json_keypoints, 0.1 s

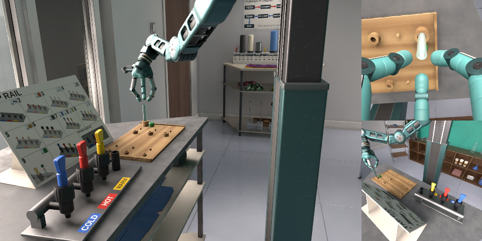R 458 -376 140, 0 0 -100, -68 -73 0, 27, tips 0 -22 153, 19 11 152, -19 11 153. Base. Camera 43 930 439, 18 -94 -29, -98 -18 -3
{"arm": {"points": [458.1, -376.5, 259.5, 474.6, -359.1, 139.6, 442.2, -393.8, 139.5], "thumb": [0.0, -22.2, 152.5], "index": [18.8, 10.9, 152.3], "middle": [-19.1, 11.0, 152.6]}, "base": [0.0, 0.0, 0.000]}

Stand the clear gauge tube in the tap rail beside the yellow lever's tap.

{"arm": {"points": [458.2, -376.5, 256.4, 474.6, -359.1, 136.5, 442.2, -393.8, 136.4], "thumb": [0.0, -22.0, 152.8], "index": [19.0, 11.3, 152.4], "middle": [-19.0, 10.8, 152.3]}}
